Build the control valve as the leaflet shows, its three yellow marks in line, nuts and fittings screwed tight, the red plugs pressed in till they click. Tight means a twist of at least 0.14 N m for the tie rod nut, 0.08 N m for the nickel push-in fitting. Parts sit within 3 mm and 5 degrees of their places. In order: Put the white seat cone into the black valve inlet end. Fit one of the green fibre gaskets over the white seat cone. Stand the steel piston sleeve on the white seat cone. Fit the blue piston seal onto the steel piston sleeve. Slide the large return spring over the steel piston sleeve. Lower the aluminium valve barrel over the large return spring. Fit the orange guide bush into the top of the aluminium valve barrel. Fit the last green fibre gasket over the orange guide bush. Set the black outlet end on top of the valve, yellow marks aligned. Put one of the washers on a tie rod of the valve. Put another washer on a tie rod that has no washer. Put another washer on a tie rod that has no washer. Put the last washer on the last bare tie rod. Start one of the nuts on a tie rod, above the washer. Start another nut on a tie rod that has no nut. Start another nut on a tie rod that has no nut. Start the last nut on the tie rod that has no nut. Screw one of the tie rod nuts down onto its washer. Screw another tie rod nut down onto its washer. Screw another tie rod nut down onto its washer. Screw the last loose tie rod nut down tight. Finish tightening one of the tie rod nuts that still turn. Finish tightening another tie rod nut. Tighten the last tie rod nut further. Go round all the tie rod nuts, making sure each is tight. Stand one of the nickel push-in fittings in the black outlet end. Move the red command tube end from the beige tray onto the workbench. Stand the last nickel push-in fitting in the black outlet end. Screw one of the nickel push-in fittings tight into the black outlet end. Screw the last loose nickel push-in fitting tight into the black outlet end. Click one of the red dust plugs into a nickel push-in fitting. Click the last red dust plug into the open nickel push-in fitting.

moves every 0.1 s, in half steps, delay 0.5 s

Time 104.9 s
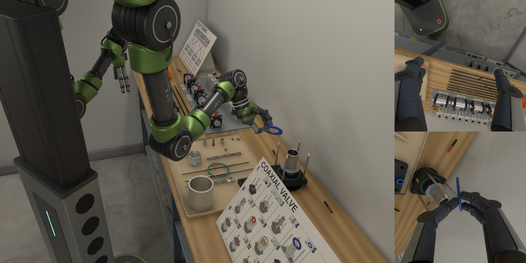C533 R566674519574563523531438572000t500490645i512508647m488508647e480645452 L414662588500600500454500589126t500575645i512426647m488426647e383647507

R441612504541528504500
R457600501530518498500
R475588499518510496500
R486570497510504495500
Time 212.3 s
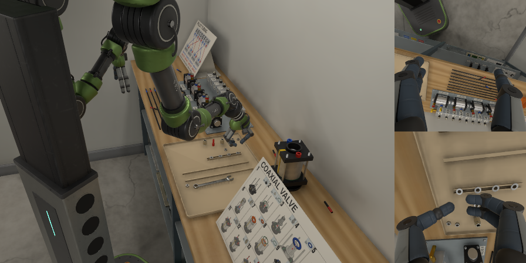C533 R546717548500600499404500473019t500481630i512518631m488518631e487640470 L415662588500600500454500589126t500575645i512426647m488426647e383647507

hold
R501500498
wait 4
R501506498
R501514498502498501500
R501530498
R499542497
R499548497
R499548497
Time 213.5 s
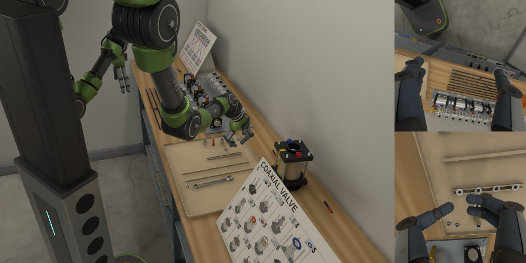C533 R546717547501600500404500473021t500480630i512518631m488518631e488640470 L415662588500600500454500589126t500575645i512426647m488426647e383647507

R499536497502500501500
R499524497
R499512497
hold
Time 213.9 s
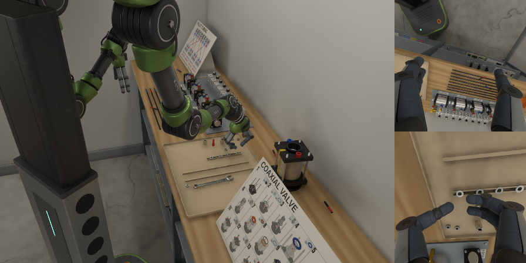C533 R546721548500600500404500472021t500480630i512518631m488518631e488640471 L414662588500600500454500589126t500575645i512426647m488426647e383647507

hold
hold
hold
Ri500501500
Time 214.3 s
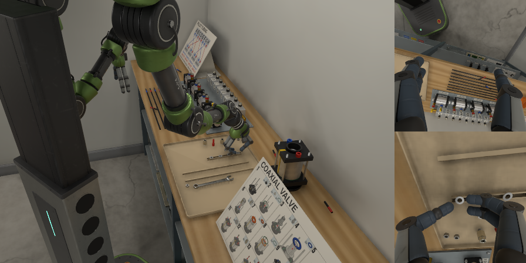C533 R546727547500600500404500472021t500480630i512518631m488518631e489639473 L415662588500600500454500589126t500575645i512426647m488426647e383647507

hold
hold
R499500497
hold
R496500499
hold
hold
R499500497
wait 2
Rt500505500i500496501m500495500
hold
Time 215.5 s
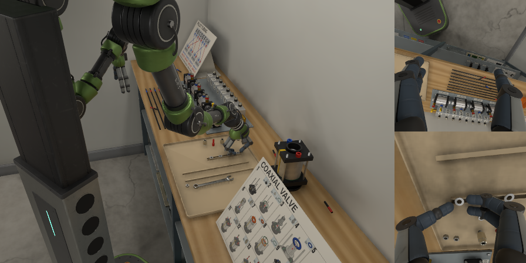C533 R546728548500600501404500472021t500480630i512518630m488518631e490639473 L415662588500600500454500589126t500575645i512426647m488426647e383647507

Rt500505500i500495501m500495500
Rt500500499i500495500m500495500
Ri500495500m500495500
Ri500495500m500495500
Ri500495500m500495500
Ri500495500m500495500
Ri500495500m500495500
